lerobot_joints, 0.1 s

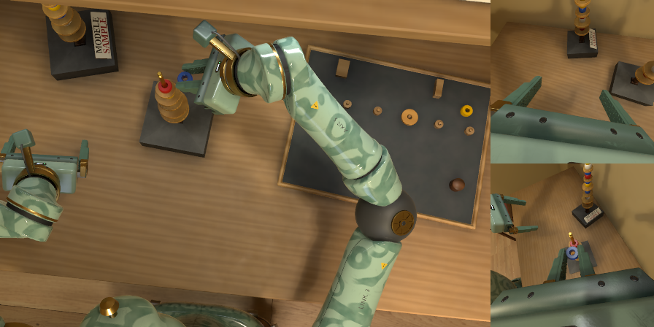R joints 122 21 -66 74 -98 95 -48, 616 2 323, 14 68 -71, 98 -20 0, 21. L joints 149 54 -103 138 118 -117 118, 503 249 218, 64 24 -73, 8 -97 -24, 110. Torso joints 146. Base. Camera 323 -120 1154, 19 2 -98, 10 -100 0
{"right_j1.pos": 122.2, "right_j2.pos": 21.2, "right_j3.pos": -66.0, "right_j4.pos": 73.5, "right_j5.pos": -98.2, "right_j6.pos": 94.5, "right_j7.pos": -47.6, "right_grip.pos": 19, "left_j1.pos": 149.2, "left_j2.pos": 54.4, "left_j3.pos": -102.6, "left_j4.pos": 137.9, "left_j5.pos": 117.6, "left_j6.pos": -117.1, "left_j7.pos": 118.0, "left_grip.pos": 100, "t1.pos": 146.0, "forward.pos": 0.0, "left.pos": 0.0, "turn_left.pos": 0.0}

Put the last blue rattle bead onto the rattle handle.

{"right_j1.pos": 122.4, "right_j2.pos": 20.3, "right_j3.pos": -65.8, "right_j4.pos": 72.6, "right_j5.pos": -98.3, "right_j6.pos": 94.0, "right_j7.pos": -47.6, "right_grip.pos": 16, "left_j1.pos": 149.2, "left_j2.pos": 54.4, "left_j3.pos": -102.6, "left_j4.pos": 137.9, "left_j5.pos": 117.6, "left_j6.pos": -117.0, "left_j7.pos": 117.9, "left_grip.pos": 100, "t1.pos": 146.0, "forward.pos": 0.0, "left.pos": 0.0, "turn_left.pos": 0.0}
